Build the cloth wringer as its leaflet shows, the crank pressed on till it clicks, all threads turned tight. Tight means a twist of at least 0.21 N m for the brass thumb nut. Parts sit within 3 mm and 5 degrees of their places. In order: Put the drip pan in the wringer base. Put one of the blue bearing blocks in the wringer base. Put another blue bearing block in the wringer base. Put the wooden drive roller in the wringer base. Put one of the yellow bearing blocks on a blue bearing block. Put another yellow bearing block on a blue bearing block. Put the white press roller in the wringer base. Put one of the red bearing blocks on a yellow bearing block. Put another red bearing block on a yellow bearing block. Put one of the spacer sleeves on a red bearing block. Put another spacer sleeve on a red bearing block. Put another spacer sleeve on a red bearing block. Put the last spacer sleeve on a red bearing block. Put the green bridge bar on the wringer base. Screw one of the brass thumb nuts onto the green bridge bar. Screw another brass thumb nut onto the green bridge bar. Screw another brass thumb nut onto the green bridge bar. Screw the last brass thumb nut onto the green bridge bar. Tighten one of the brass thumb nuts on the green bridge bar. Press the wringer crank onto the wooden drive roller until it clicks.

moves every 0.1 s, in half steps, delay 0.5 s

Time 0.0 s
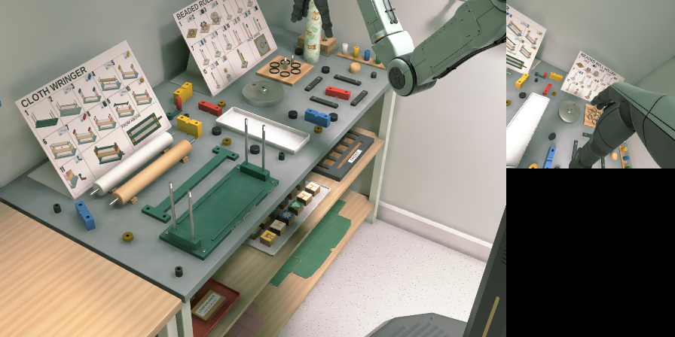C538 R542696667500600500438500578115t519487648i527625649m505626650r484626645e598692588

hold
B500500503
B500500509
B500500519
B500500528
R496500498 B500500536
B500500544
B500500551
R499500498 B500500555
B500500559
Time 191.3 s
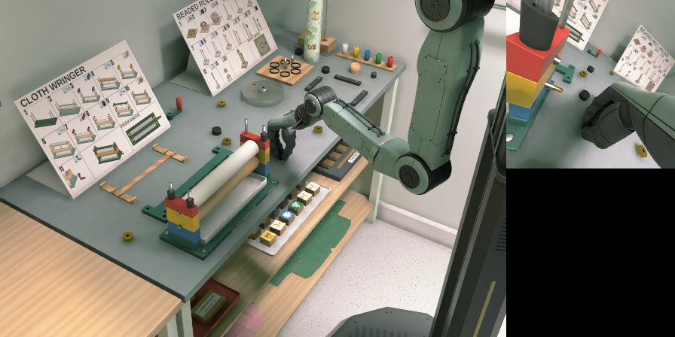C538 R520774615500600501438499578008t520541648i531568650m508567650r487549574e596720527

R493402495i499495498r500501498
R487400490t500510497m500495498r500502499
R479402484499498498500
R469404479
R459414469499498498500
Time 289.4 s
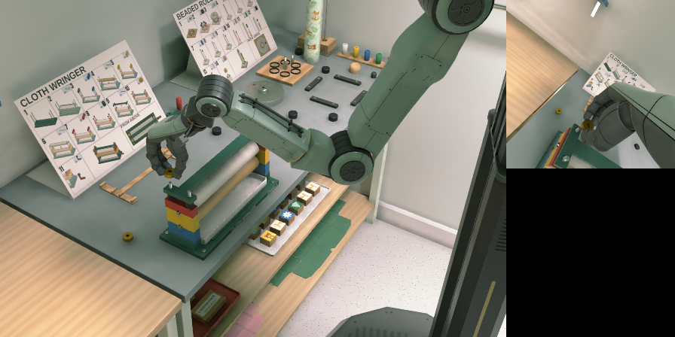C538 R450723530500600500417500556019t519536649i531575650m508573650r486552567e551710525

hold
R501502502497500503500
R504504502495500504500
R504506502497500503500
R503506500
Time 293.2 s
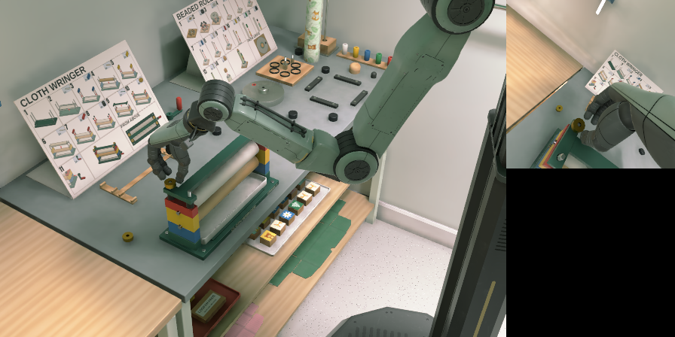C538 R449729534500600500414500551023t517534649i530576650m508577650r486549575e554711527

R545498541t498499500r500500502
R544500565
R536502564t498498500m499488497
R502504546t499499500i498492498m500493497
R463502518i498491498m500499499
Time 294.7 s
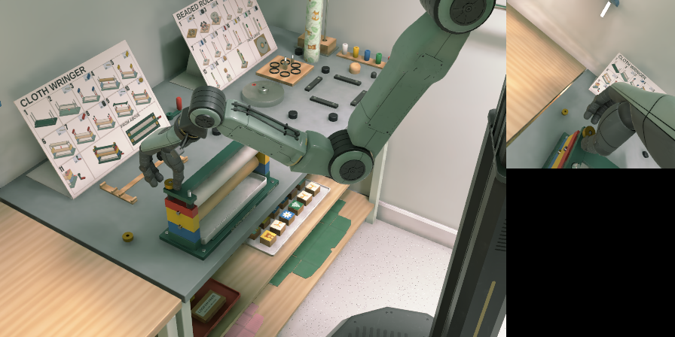C538 R446729527500600500414500551031t516527649i531577651m508578650r486548580e550710524

R503504547i498492499m500493498
R463502518i498491499m500499500
R451500489i500498500
R460500468
R471500456i500501500
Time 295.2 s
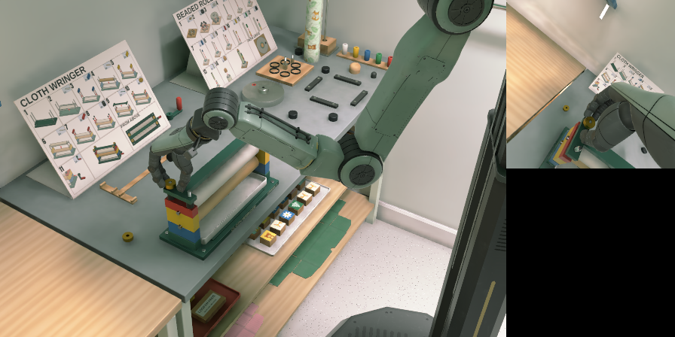C538 R453729529499600500414499551029t520535648i533585651m508582651r486548580e558713525

R477498448t510506500i500501500
R497500447t513512500
R522502461t508511499
R540502501t501502500
R545498541t498499500
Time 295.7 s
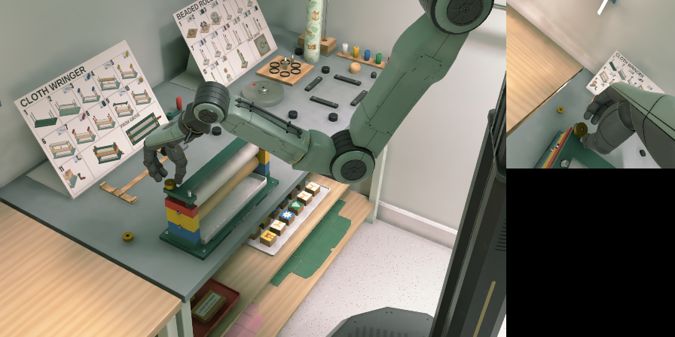C538 R448729533501600500414501551029t511529648i531576650m508577650r486548580e552711526

R546500564t497498500
R536502564m499488497
R502504546i498491498m500493497
R463502518i498491498m500499499
R453500490i499498499m500501500
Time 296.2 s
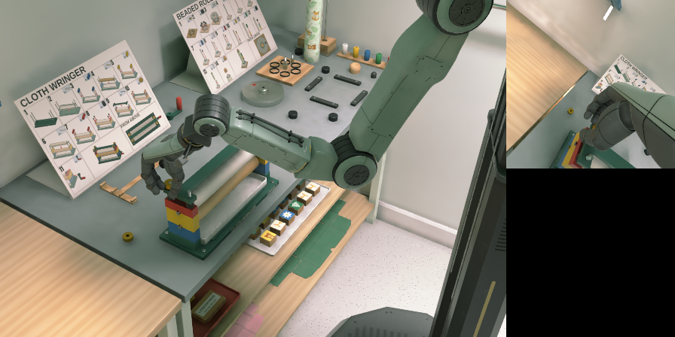C538 R449729523499600500414499551024t523537649i531577650m509582651r486548580e554711523

R461500470i500501500m500502501
R471500456
R477500448t510506500
R497500447t513512499
R522502461t508511499
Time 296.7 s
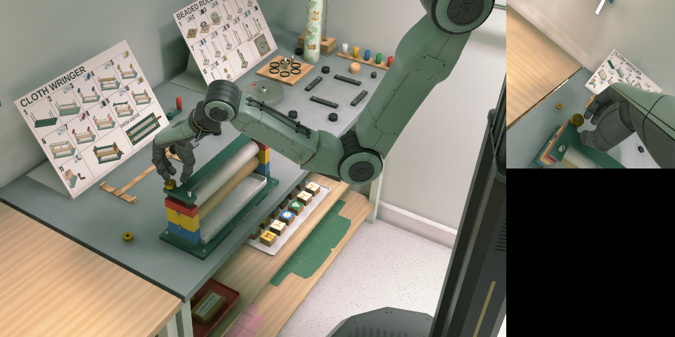C538 R452729535500600499414500551022t520535648i531577649m508576649r486548580e556712527

R540502501t500502500
R545498541t498499500
R544500565t497498500
R536502564m498488497
R502504546i498492499m499493498
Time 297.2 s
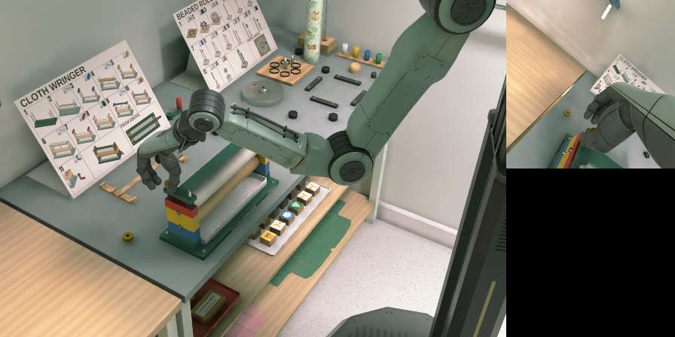C538 R446729524500600500414500551025t520534649i531578649m508578650r486548580e551710523

R463500518i498491499m500499500
R451500492i500498500
R456502472
R467500457i500501500m500501500
R476500447t511506500
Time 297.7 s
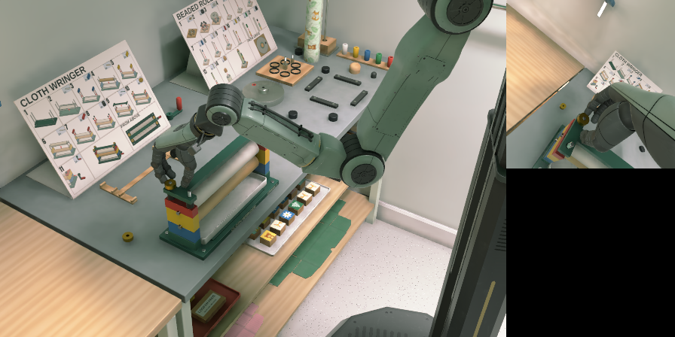C538 R455729533499600500414500551027t520535648i532584651m508578650r486548580e559713526

R502502441t517510501
R526502447t520515500
R543504492t506506499
R546498539t499500500
R545500569t496497500m499496499
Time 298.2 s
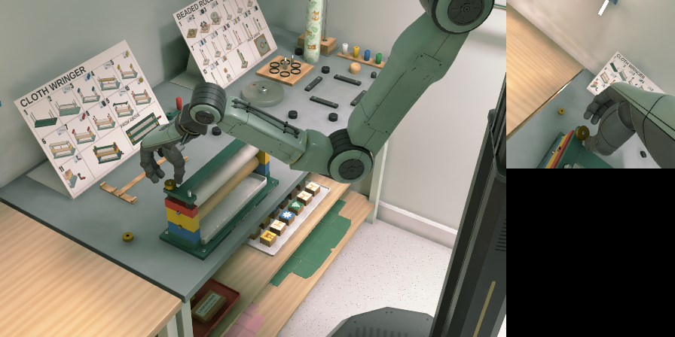C538 R446729531501600500414501551031t505527648i531577650m508577650r486548580e551710525

R545504582m497488496
R536504561502506496500m497482495
R530510545i495493499m498484495
R512510514i497489498m499498500
R497502497i499497499m500503501
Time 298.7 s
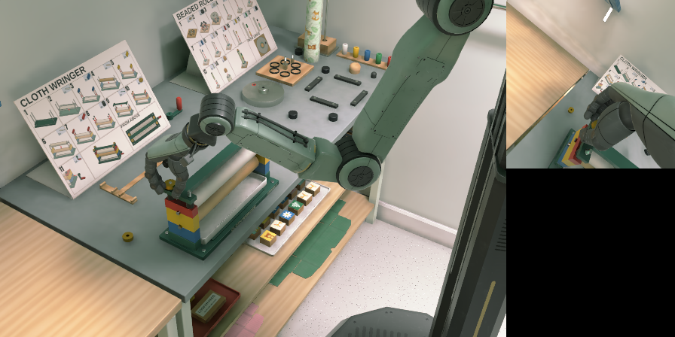C538 R451729523499600500413499550027t523537648i530577650m512588653r486548580e556712523

R491502492i500501500m500505502
R467500502
R444498511
R448498497
R461500473
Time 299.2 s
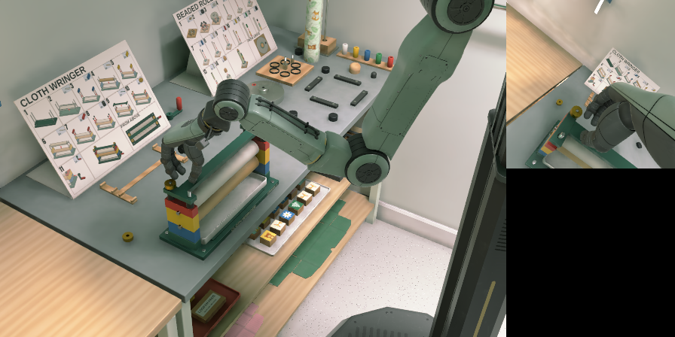C538 R458729536500600499414500551021t520535648i531577650m508573648r486548580e561714527

R470500455
R476500444t511505501
R502500438t517507501
R526504438t526508502
R528516492t518505500
